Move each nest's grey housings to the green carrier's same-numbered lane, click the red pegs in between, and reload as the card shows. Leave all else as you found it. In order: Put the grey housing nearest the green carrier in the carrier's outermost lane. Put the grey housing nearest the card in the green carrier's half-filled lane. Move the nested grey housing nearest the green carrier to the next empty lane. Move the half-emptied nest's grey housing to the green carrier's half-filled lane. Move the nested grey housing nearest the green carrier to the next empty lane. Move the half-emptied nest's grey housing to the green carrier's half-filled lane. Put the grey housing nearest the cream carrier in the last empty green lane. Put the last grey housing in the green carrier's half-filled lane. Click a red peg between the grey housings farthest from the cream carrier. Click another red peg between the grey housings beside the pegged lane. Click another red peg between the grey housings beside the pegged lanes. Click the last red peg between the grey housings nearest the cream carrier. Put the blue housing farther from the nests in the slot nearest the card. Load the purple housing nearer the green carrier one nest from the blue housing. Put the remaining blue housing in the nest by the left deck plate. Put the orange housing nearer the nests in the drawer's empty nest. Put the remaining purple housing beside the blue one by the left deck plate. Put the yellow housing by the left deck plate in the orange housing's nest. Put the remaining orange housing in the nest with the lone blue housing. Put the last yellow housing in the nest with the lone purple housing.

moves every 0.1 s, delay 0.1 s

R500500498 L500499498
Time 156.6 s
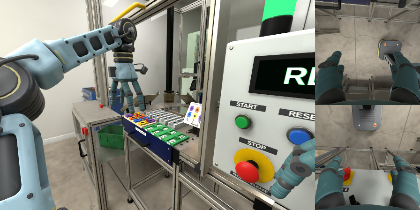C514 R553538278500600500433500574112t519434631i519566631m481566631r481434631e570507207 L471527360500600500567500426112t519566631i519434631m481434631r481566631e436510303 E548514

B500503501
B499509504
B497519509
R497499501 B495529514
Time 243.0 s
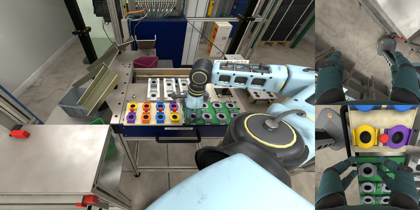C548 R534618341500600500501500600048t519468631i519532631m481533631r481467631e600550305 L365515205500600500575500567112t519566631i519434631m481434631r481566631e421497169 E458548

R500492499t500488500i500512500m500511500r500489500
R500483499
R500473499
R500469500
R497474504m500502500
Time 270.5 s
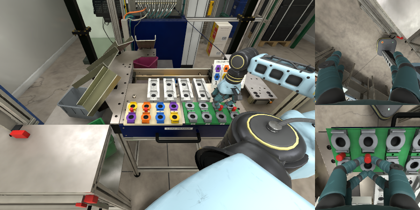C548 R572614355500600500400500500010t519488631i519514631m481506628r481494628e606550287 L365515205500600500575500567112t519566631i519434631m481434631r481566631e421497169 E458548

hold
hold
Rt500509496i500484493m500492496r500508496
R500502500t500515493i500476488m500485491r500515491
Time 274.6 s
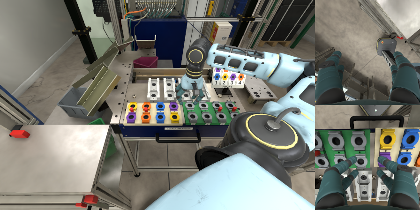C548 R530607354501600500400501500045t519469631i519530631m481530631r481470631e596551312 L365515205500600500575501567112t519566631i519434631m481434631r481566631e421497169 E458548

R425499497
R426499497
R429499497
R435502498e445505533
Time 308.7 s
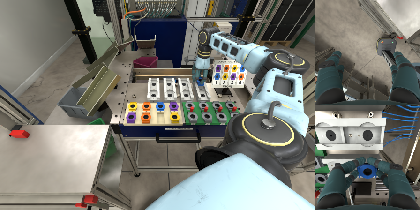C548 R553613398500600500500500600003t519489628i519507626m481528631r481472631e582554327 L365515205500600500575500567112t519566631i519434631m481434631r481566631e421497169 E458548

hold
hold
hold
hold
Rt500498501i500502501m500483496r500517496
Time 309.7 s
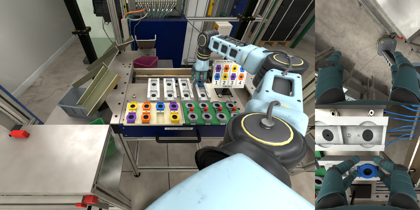C548 R553615398500600500499500600035t519473631i519524631m481530631r481470631e582555327 L365515205500600500575500567112t519566631i519434631m481434631r481566631e421497169 E458548

Rm500501500r500498500
Ri500501500
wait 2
R500492499t500492500i500508500m500508500r500493500
R500484499
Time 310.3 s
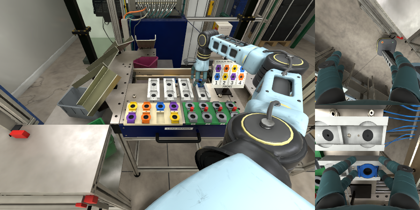C548 R553615398500600500499500600048t519468631i519532631m481533631r481467631e582555327 L365515205500600500575500567112t519566631i519434631m481434631r481566631e421497169 E458548

R500478499m500506500
R500477498
R497482495500496500500
R494489490500491500500
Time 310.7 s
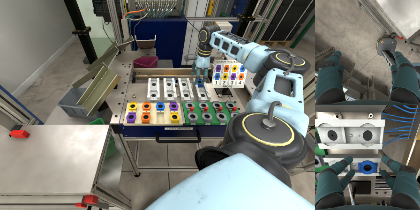C548 R553609398500600500499500600063t519460631i519540631m481539631r481461631e582554327 L365515205500600500575500567112t519566631i519434631m481434631r481566631e421497169 E458548

R487495483500483500500
R482498476500476500500
R474499467500466500500
R468499460500458500500
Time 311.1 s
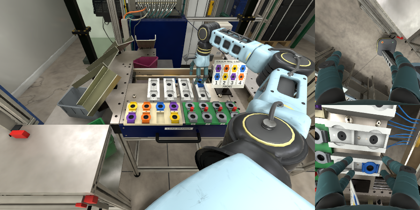C548 R550607394500600500485500599064t519460631i519540631m481539631r481460631e584553325 L365515205500600500575500567112t519566631i519434631m481434631r481566631e421497169 E458548

R463499454499452500500
R460499451499449500500
R459500449499447501500
R459500449499447501500
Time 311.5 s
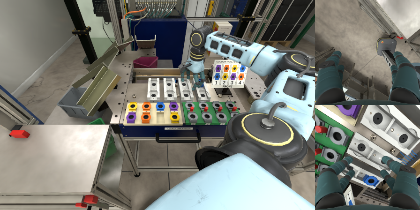C548 R539607382501600501442500581064t519460631i519540631m481539631r481460631e588552322 L365515205500600500575501567112t519566631i519434631m481434631r481566631e421497169 E458548

R460500450499448501500
R462501453499451500500
R467511459499456500500
R472521465499463500500
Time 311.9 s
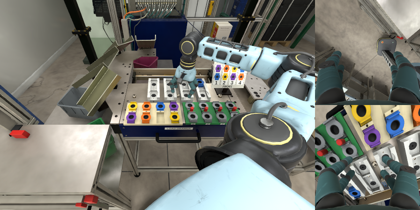C548 R528607369500600501410500544064t519460631i519540631m481539631r481460631e589552321 L365515205500600500575500567112t519566631i519434631m481434631r481566631e421497169 E458548

R479524473499472500500
R486520481499481501500
R492512489499489501500
hold
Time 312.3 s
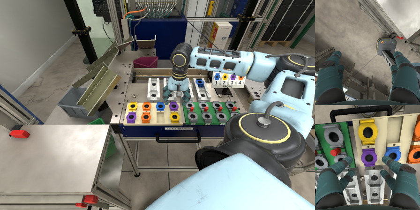C548 R520612359501600501400501507064t519460631i519540631m481539631r481460631e587553323 L365515205500600500575500567112t519566631i519434631m481434631r481566631e422497169 E458548

hold
R500500498
hold
hold
R501510499t500506500i500494500m500494500r500506500
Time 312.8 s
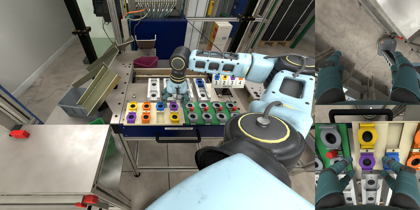C548 R518615357500600500400500500064t519460631i519540631m481539631r481460631e587553323 L365515205500600500575500567112t519566631i519434631m481434631r481566631e422497169 E458548

R501518499t500512500i500488500m500488500r500512500
R501519499t500512500i500488500m500488500r500512500
Rt500512500i500488500m500488500r500512500
Rt500512500i500488500m500488500r500512500
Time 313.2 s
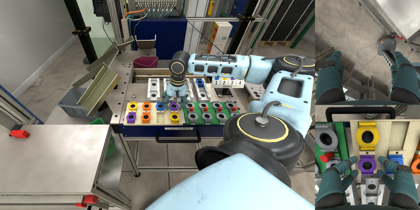C548 R518619357500600500400500500045t519470631i519531631m481531631r481469631e587554323 L365515205500600500575500567112t519566631i519434631m481434631r481566631e422497169 E458548

R501501499t500502500i500496499m500496499r500504499
Rt500505499i500491498m500491498r500509498
Rt500508498i500486496m500486496r500514496
Rt500508498i500488497m500488497r500512497
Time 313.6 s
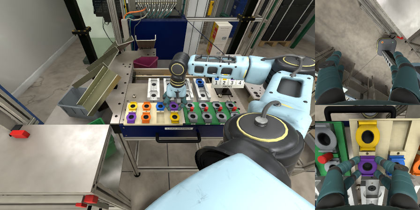C548 R518620357500600500400500500029t519478631i519523631m481522631r481477631e587554323 L365515205500600500575500567112t519566631i519434631m481434631r481566631e422497169 E458548

Rt500505498i500492497m500491497r500509497
hold
R501498499i500491497
R501493499m500491498
R500485499
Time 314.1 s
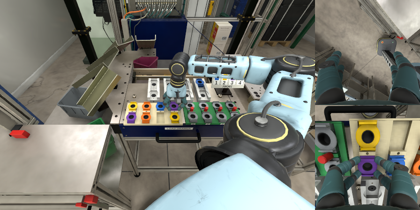C548 R519620357500600500400500500028t519478630i519522630m481522630r481478631e587554323 L365515205500600500575500567112t519566631i519434631m481434631r481566631e422497169 E458548

R500475499
R501467500
R504464503
R508467508t500506499i500490498m500489497r500511497
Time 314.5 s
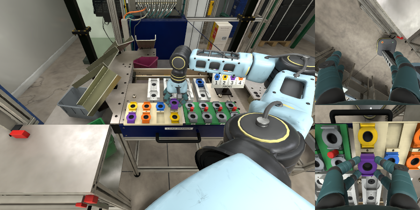C548 R519613357500600500400500500028t519478630i519522630m481522631r481478631e587553323 L365515205500600500575500567112t519566631i519434631m481434631r481566631e422497169 E458548

R515477515t500507498i500488497m500488496r500513496
R522487522t500508498i500487496m500487496r500514496
R529494530
R534498535
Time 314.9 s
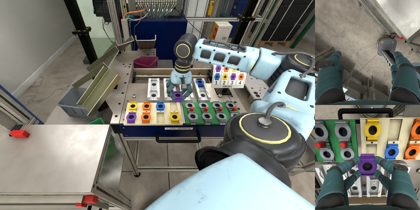C548 R522606361500600500400500500027t519478630i519522631m481522631r481478631e588552322 L365515205500600500575500567112t519566631i519434631m481434631r481566631e422497169 E458548

R534504535
R531509531
R524513524
R517515517
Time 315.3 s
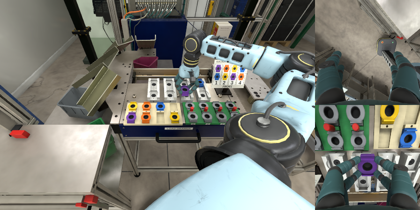C548 R532606371499600499400499500027t519479630i519522631m481522631r481478631e589551320 L365515205500600500575500567112t519566631i519434631m481434631r481566631e421497169 E458548

R510511509
R505507504
hold
hold
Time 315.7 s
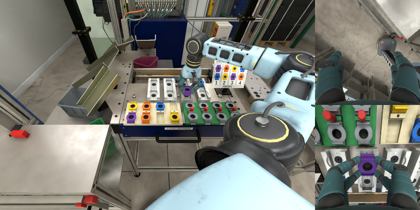C548 R536610375500600499400500500027t519479630i519522631m481522631r481478631e589552320 L365515205500600500575500567112t519566631i519434631m481434631r481566631e421497169 E458548

hold
R501502499
R502505499
R502509499
R501510499
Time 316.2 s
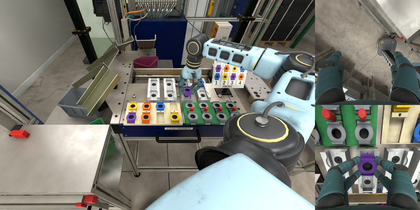C548 R536612376500600500400500500027t519479630i519522631m481522631r481478631e589552320 L365515205500600500575500567112t519566631i519434631m481434631r481566631e421497169 E458548

R501508499
R500504499
hold
hold
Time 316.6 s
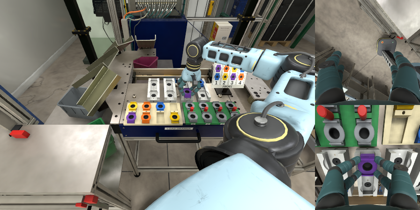C548 R537614376500600500400500500027t519479630i519522631m481522631r481478631e589552320 L365515205500600500575500567112t519566631i519434631m481434631r481566631e421497169 E458548

hold
Rt500504499i500494498m500493498r500507498
Rt500499500i500501500m500501500r500499500
Rt500498500i500502500m500502500r500498500
Rt500496500i500504500m500504500r500496500
Rt500496500i500504500m500504500r500496500
Rm500504500r500496500
Rt500497500i500503500
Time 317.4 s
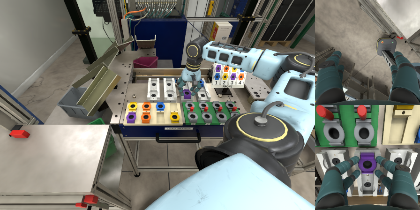C548 R537614376500600500400500500036t519474630i519526631m481526631r481474631e589552320 L365515205500600500575500567112t519566631i519434631m481434631r481566631e421497169 E458548

Rm500502500r500498500
hold
Rt500499501
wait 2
R500492499t500489500i500512500m500512500r500488500
R500484499
R500479499
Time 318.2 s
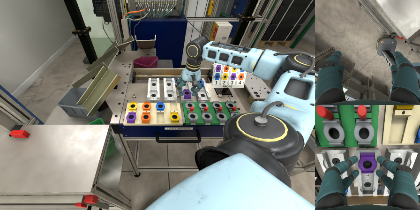C548 R537614376500600500400500500046t519469631i519531631m481531631r481469631e589552320 L365515205500600500575500567112t519566631i519434631m481434631r481566631e421497169 E458548

R500479498i500504500m500504500
R496485496
R490490493
R480496488
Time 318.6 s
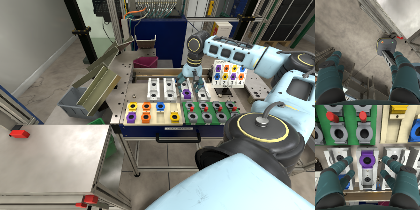C548 R536608376500600500400500500063t519460631i519540631m481540631r481460631e590551320 L365515205500600500575500567112t519566631i519434631m481434631r481566631e421497169 E458548

R470498482
R459499476
R450499471
R445499468
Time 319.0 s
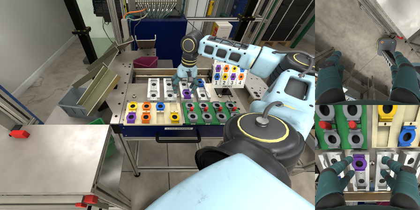C548 R528607371500600500400500500063t519460631i519540631m481540631r481460631e587552322 L365515205500600500575500567112t519566631i519434631m481434631r481566631e421497169 E458548

R444502467500500500500
R449511470
R457520474e475510518
R468523480
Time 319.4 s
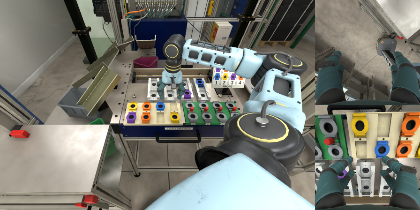C548 R514607363500600500400500500063t519460631i519540631m481540631r481460631e580556329 L365515205500600500575500567112t519566631i519434631m481434631r481566631e422497169 E458548

R478519486
R488512491
hold
hold
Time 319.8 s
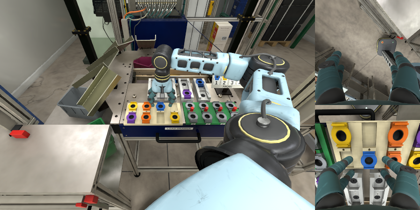C548 R503614357501600500400501500063t519460631i519540631m481540631r481460631e575558332 L365515205500600500575500567112t519566631i519434631m481434631r481566631e422497169 E458548

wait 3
R501500500
hold
R502500500
hold
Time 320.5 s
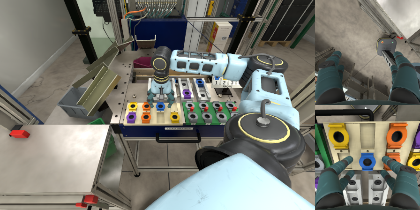C548 R502615357500600500400500500063t519460631i519540631m481540631r481460631e575558332 L365515205500600500575500567112t519566631i519434631m481434631r481566631e422497169 E458548

hold
hold
hold
R500510499t500512500i500488500m500488500r500512500
R500519499
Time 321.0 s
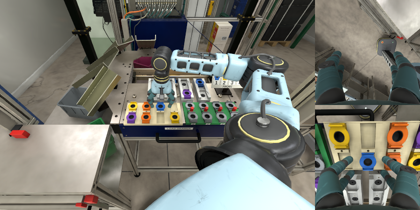C548 R503615357500600500400500500063t519460631i519540631m481540631r481460631e575558332 L365515205500600500575500567112t519566631i519434631m481434631r481566631e422497169 E458548

R500519499t500512500i500488500m500488500r500512500
Rt500512500i500488500m500488500r500512500
Rt500508500i500489500m500489500r500512500
Rt500504499i500494499m500494499r500505499
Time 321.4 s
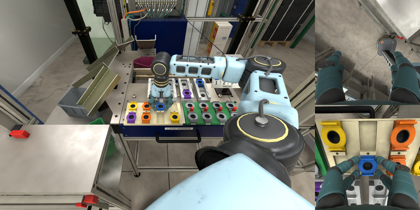C548 R502620357500600500400500500035t519475631i519526631m481526631r481473631e575559332 L365515205500600500575500567112t519566631i519434631m481434631r481566631e422497169 E458548

Rt500506498i500490497m500491497r500508498
Rt500508497i500488496m500488496r500511496
Rt499506498i500491497m500491497r500509497
hold
Rr500508498
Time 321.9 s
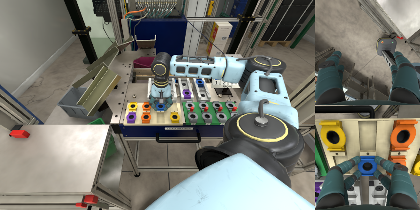C548 R502620357500600500400500500028t519478631i519522631m481522631r481478631e575559332 L365515205500600500575500567112t519566631i519434631m481434631r481566631e422497169 E458548

hold
R500493499
R500485499
R500474499
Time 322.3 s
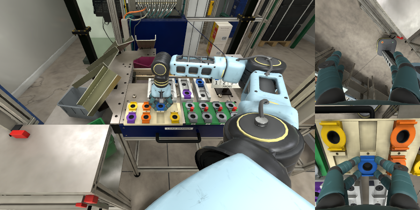C548 R502620357500600500400500500028t518478631i519522631m481522631r481478631e575559332 L365515205500600500575500567112t519566631i519434631m481434631r481566631e422497169 E458548

R500467500
R499465503
R497467508t500507498i500490497m500490497r500509497
R494477515t500508498i500489497m500488497r500511497
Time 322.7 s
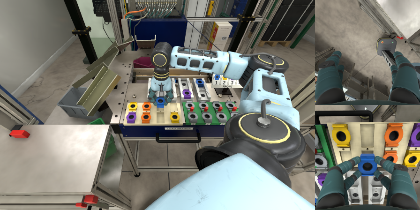C548 R502610357500600500400500500028t518478631i519522631m481522631r481478631e575558332 L365515205500600500575500567112t519566631i519434631m481434631r481566631e422497169 E458548

R490487522t500507498i500490497m500490497r500509497
R486495530t500506499i500492498m500492498r500507498
R484499536
R484503536t500507498i500490497m500490497r500509497
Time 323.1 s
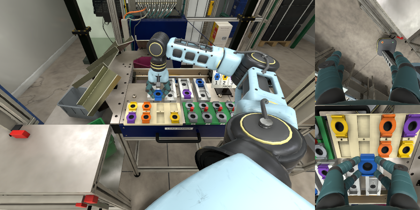C548 R499606364500600499400500500028t519478631i519522631m481522631r481478631e570558335 L365515205500600500575500567112t519566631i519434631m481434631r481566631e422497169 E458548

R486508532t500508498i500488497m500488497r500511497e475502510
R489513524t500509497i500487496m500487496r500512496
R493514517
R497511510
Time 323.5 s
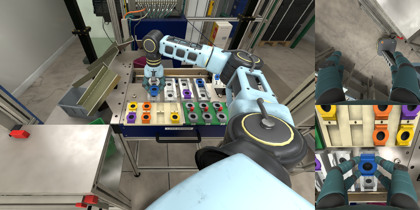C548 R495608374500600499400500500027t519479631i519522631m481522631r481478630e562559338 L365515205500600500575500567112t519566631i519434631m481434631r481566631e422497169 E458548

hold
R500503501t500507498i500489496m500489496r500509497
Rt500505498i500491497m500492497r500507498
hold
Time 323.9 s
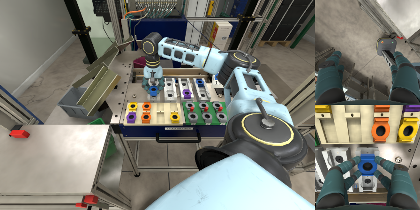C548 R494610376500600500400500500027t519479630i519522631m481522631r481478630e561560338 L365515205500600500575500567112t519566631i519434631m481434631r481566631e422497169 E458548

Rt500505499
hold
R501502499
R501505499500499500500
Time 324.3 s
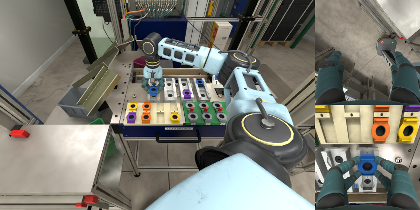C548 R494611376500600500400500500028t519478631i519522630m481522630r481478630e561560338 L365515205500600500575500567112t519566631i519434631m481434631r481566631e422497169 E458548

R501509498
R501510499
R501508499
hold
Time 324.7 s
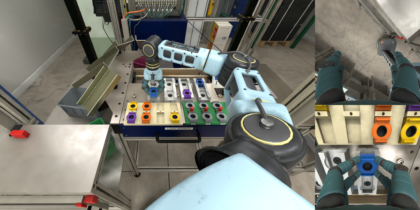C548 R494613376500600500400500499028t519478631i519522630m481522630r481478630e561560338 L365515205500600500575500567112t519566631i519434631m481434631r481566631e422497169 E458548

hold
R501500499
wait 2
Rt500503499i500496499m500496499r500504499
Rt500499500i500499500m500499500r500499500
Rt500498500i500502500m500502500r500498500
Rt500496500i500504500m500504500r500496500
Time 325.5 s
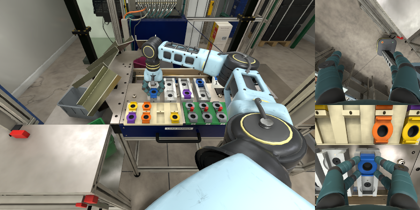C548 R494614376500600500400500499030t519477631i519523631m481523630r481477631e561561338 L365515205500600500575500567112t519566631i519434631m481434631r481566631e422497169 E458548

Rt500496500i500505500m500505500r500496500
Rr500497500
Rt500498500i500502500m500502500
hold
Rt500499500
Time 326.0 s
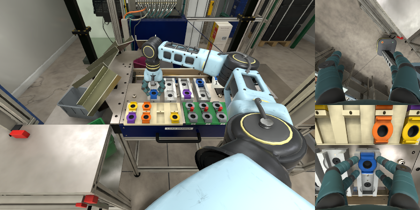C548 R494614376500600500400500499038t519473631i519527631m481527631r481473631e561561338 L365515205500600500575500567112t519566631i519434631m481434631r481566631e422497169 E458548

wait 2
R501492499t500488500i500512500m500512500r500488500
R501484499
R500479499
R500478498t499496500i500505500m500505500r500495500
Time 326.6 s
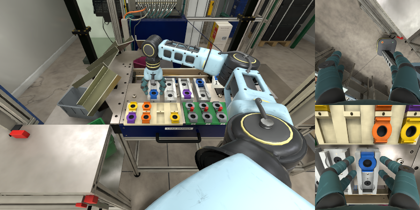C548 R494613376500600500400500499055t519464631i519535631m481535631r481465631e561560338 L365515205500600500575500567112t519566631i519434631m481434631r481566631e422497169 E458548

R499484495
R497491491
R494496484
R491499477
